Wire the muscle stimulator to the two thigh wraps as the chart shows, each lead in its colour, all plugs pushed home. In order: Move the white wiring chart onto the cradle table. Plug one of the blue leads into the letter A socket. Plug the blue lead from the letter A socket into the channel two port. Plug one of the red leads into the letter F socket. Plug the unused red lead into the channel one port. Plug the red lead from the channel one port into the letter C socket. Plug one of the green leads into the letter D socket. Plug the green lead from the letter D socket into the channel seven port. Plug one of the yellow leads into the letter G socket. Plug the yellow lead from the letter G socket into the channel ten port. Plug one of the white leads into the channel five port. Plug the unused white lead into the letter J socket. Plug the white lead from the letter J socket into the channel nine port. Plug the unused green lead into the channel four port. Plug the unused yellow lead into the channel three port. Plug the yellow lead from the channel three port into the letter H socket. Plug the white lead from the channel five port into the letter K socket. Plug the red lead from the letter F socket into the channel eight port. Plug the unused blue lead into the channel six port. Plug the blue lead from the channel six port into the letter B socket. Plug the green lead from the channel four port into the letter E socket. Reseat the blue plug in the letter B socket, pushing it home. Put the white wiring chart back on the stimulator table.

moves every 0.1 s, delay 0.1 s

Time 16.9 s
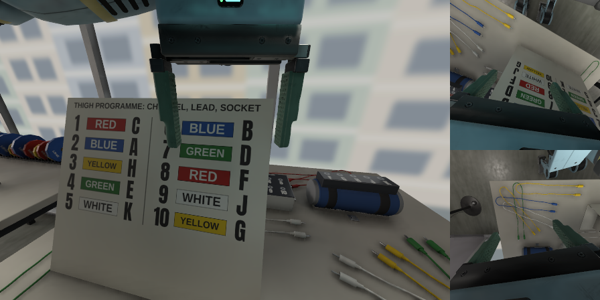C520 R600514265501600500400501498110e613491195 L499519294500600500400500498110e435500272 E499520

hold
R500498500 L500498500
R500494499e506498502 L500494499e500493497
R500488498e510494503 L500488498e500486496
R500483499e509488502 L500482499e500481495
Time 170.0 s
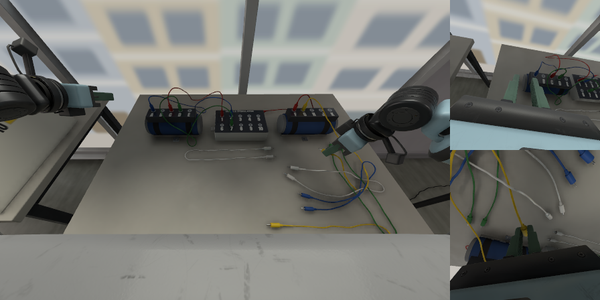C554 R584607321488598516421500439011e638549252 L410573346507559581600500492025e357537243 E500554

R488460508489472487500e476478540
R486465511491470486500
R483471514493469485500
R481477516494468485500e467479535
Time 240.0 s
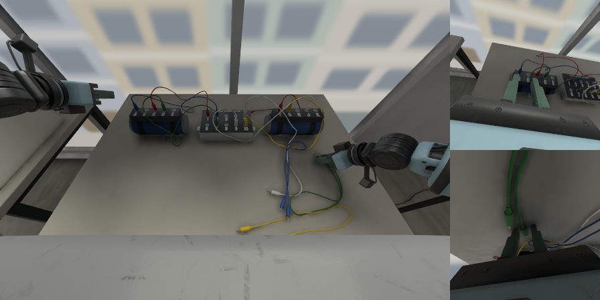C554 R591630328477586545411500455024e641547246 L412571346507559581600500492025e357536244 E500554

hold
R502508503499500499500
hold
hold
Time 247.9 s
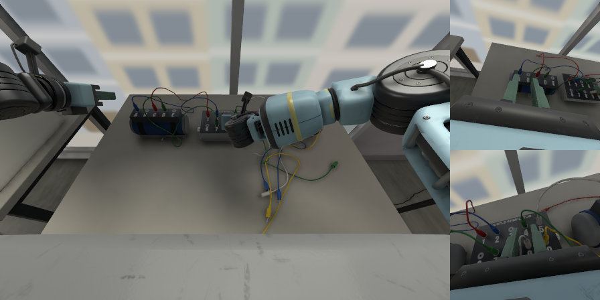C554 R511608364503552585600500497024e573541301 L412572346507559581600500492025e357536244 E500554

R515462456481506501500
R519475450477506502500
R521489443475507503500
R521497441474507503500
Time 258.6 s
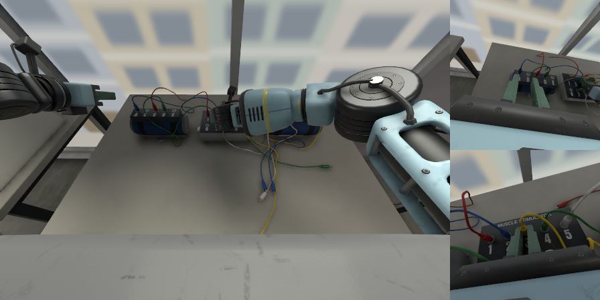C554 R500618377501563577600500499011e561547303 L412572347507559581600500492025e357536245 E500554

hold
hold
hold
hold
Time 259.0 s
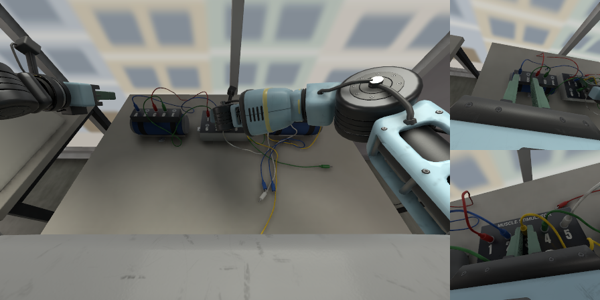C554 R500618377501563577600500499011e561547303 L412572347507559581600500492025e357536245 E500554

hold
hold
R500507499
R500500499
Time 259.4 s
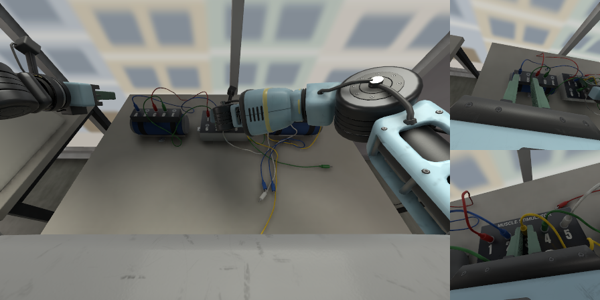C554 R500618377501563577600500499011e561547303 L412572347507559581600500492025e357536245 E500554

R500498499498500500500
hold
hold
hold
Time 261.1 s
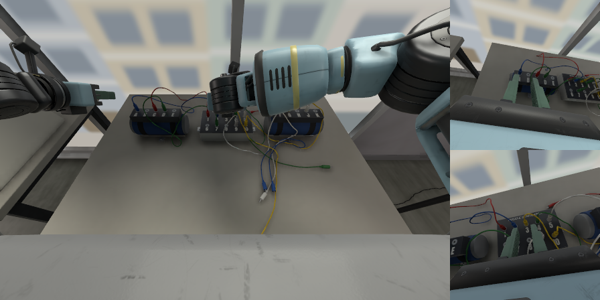C554 R500592361500570571600500500025e568529300 L412572346507559581600500492025e357536244 E500554

R499460490493500500500
R499473494495500500500
R500486497
R500495500
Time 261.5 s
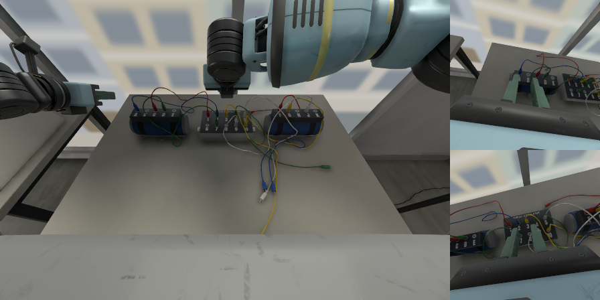C554 R500576358500576564600500500025e571519297 L412572346507559581600500492025e357536244 E500554

hold
R500500500
R500500500
B499500500
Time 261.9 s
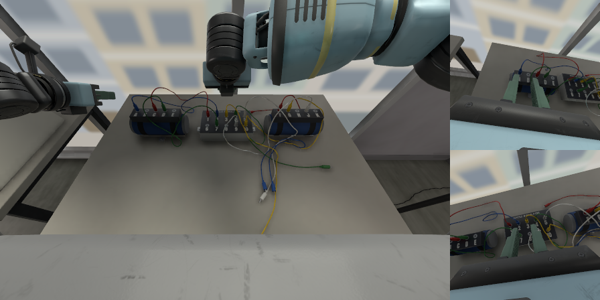C554 R500575357500577564600500500025e571519297 L412572346507559581600500492025e357536244 E500554

B491500500
B478500500
B463500500
B451500499
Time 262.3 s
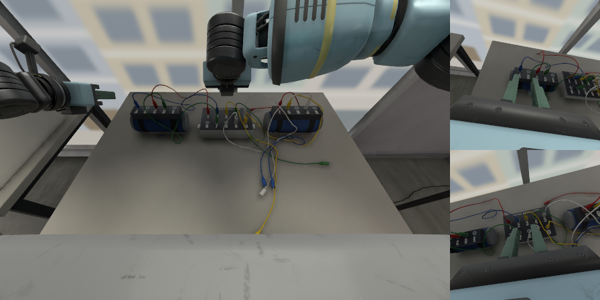C554 R500576357500577564600500500025e571518297 L412573346507559580600500492025e357536245 E500554

B444499499
B445499500
B451500500
B461500500
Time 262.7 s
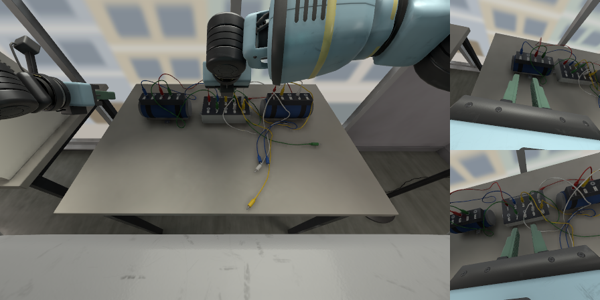C554 R500575358500576565600500500025e571519300 L412572346507559581600500492025e357536248 E500554

B474500500
hold
hold
hold
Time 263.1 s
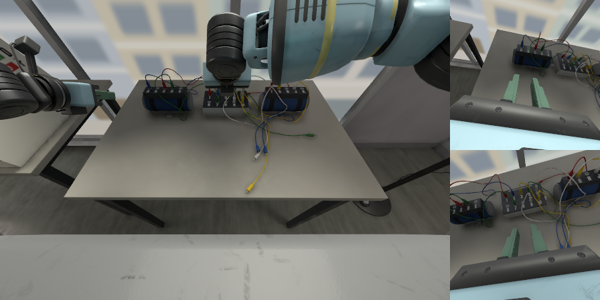C554 R500575358500576565600500500025e571519298 L412572347507558581600500492025e357536245 E500554

hold
hold
hold
hold
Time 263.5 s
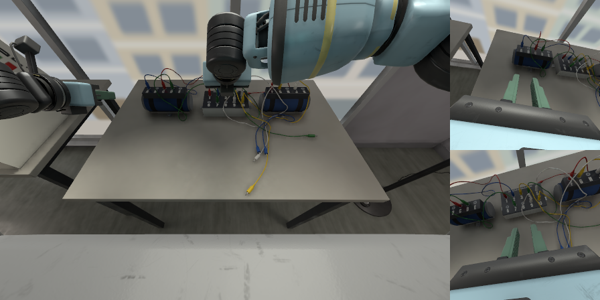C554 R500575358500576564600500500025e571519297 L412572346507559581600500492025e357536245 E500554

hold
hold
hold
R504505493498502500500
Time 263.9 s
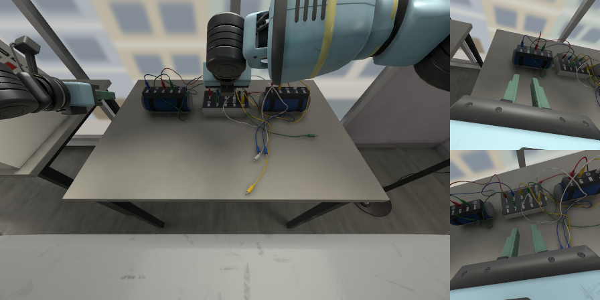C554 R500575358500577564600500500025e571519297 L412572346507559581600500492025e357536244 E500554

R508512486495505500500
R514521476490509501500
R518527467486514502500
R519530462483517503500
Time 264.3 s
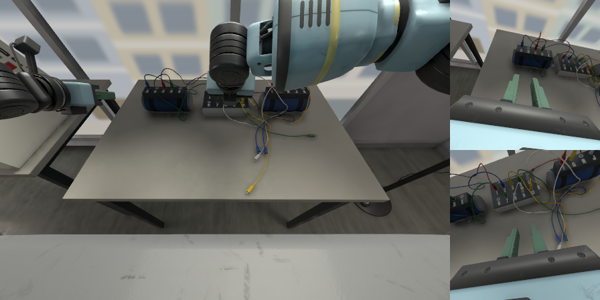C554 R505582350506583555599500489025e573520297 L412572346507559581600500492025e357536244 E500554

R519530462481519504500e511513502
R518530462480520506500e514513501
R517529463480520508500
R516527464481520509500
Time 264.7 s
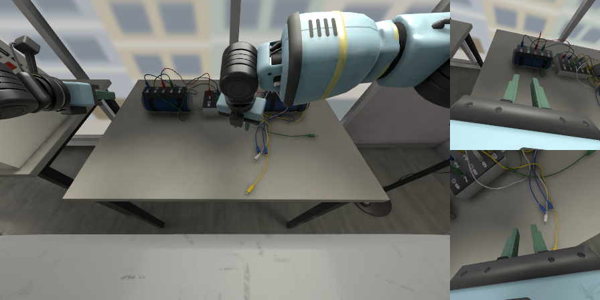C554 R513595333511596527592501461025e578525298 L412572346507559581600500492025e357536244 E500554

R515528463482519510500
R514528463483519512500
R514528463484518513500e535524490
R514526465487516511500e535519487
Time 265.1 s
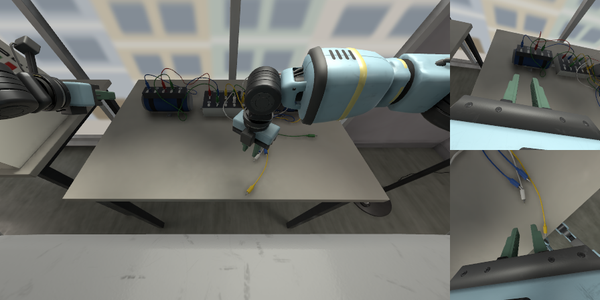C554 R519607316498600499577500436025e591536296 L412572346507559581600500492025e357536244 E500554

R512523469490513509500
R508516479494508506500
R505510488497504504500
R502504494
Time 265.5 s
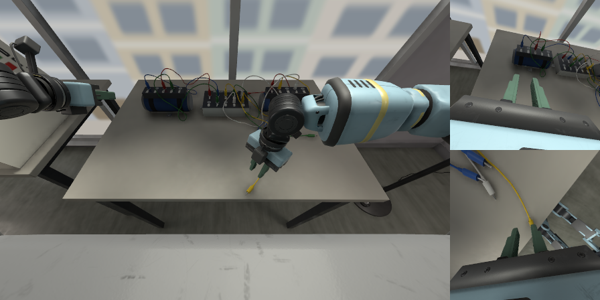C554 R524616305485598487565500424025e603544291 L412572346507559581600500492025e357536244 E500554

R501501498
hold
hold
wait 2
R499504498498499502500
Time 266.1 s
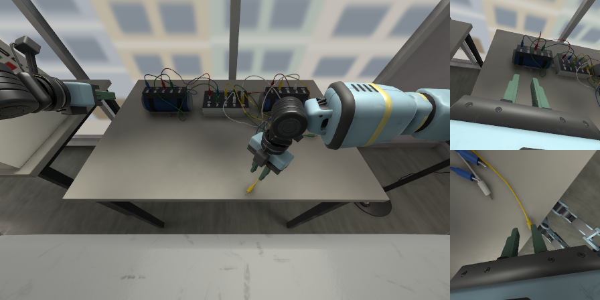C554 R524616304484598487564500423025e605545290 L412572346507559581600500492025e357536244 E500554

R497510496496498505500
R495516492492495509500
R494520490488493512500
R493521490487493512500
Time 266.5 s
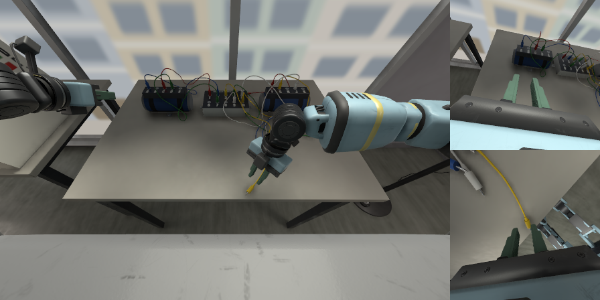C554 R523620302478595480567500426025e606549289 L412572346507559581600500492025e357536244 E500554

R494521490489494511500
R495518493494496507500
R497516496
R497511497e496503502
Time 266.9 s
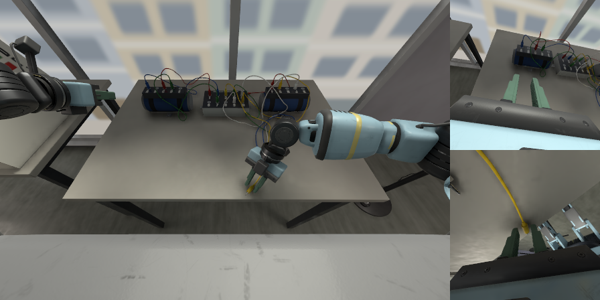C554 R521629298466587463573500432025e607560288 L412572346507559581600500492025e357536244 E500554

R499507498
hold
R499504499499500500475
hold
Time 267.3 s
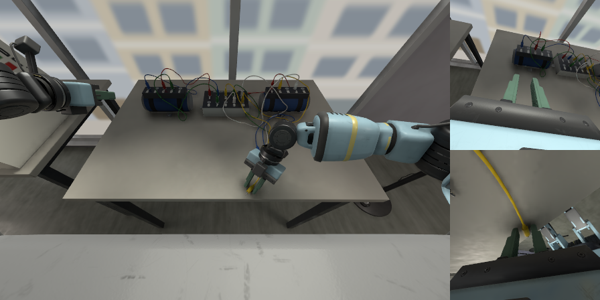C554 R520631298466587463574500432025e606561288 L412572346507559581600500492025e357536244 E500554

hold
hold
hold
R501505498500500499500
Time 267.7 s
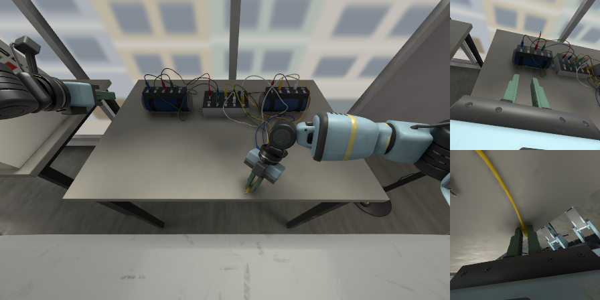C554 R520631298466586463574500432011e606561288 L412572346507559581600500492025e357536244 E500554

hold
hold
hold
hold
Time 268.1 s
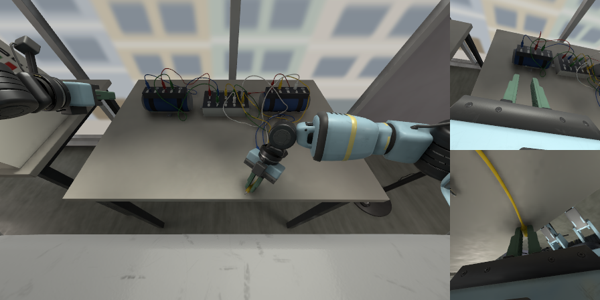C554 R520631298466586463574500432011e606561288 L412572346507559581600500492025e357536244 E500554

R502495500502500497500
R503483503505500495500
R504465507510500491500
R507454508514500487500e496457506
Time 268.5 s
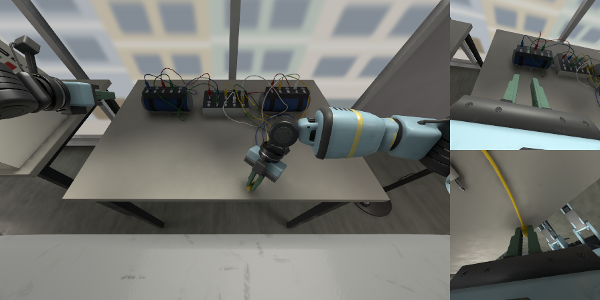C554 R521626299470590468574500432011e606558289 L412572346507559581600500492025e357536244 E500554

R509446512516499485500e494451505
R511444518515498486500e493452502
R514446526513496488500
R517450533513495488500
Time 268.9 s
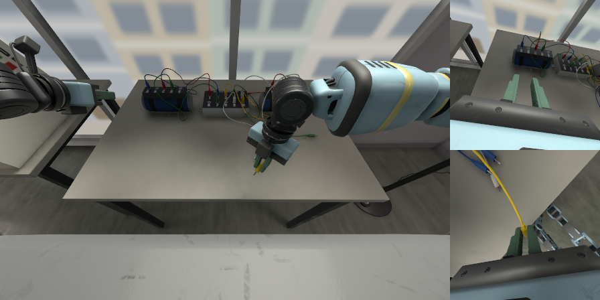C554 R525603305490599489575500434011e604538291 L412572346507559581600500492025e357536244 E500554

R520457541514494488500
R522465547514493489500e493475497
R524474552515492489500
R525480556517492488500
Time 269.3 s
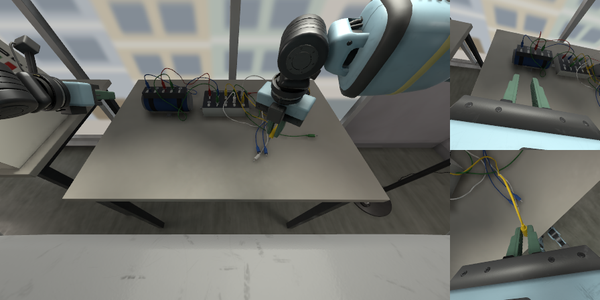C554 R534585324507599510581500442011e601525289 L412572346507559581600500492025e357536244 E500554

R526486559518492488500e496493500
R526491561519492489500e497495500
R526495562519492490500e498500501
R527497563520491490500e500506502
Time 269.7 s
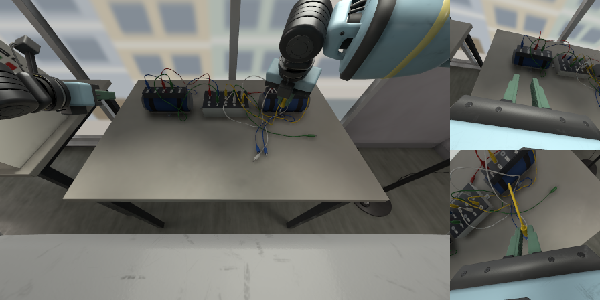C554 R545580350521590537588499452011e599521289 L412572346507559581600500492025e357536244 E500554

R527497563520491491500e502509502
R526499563520491492500e501511503
R525501562519492493500e500514504
R525504561518492494500e497518507
